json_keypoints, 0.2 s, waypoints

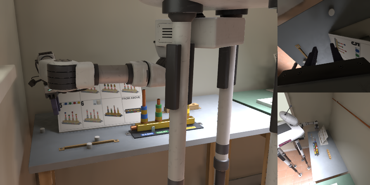R 740 159 938, -6 -8 -100, 77 -64 0, 40. Base. Camera -281 757 1292, 65 -72 -24, -75 -66 -2
{"arm": {"points": [747.0, 168.0, 1057.1, 716.5, 178.2, 937.7, 762.5, 139.6, 937.7]}, "base": [0.0, 0.0, 0.000]}

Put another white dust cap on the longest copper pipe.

{"arm": {"points": [793.9, 179.2, 1036.6, 766.5, 191.4, 916.6, 816.2, 157.9, 916.8]}, "base": [-0.1, -0.2, 0.000]}
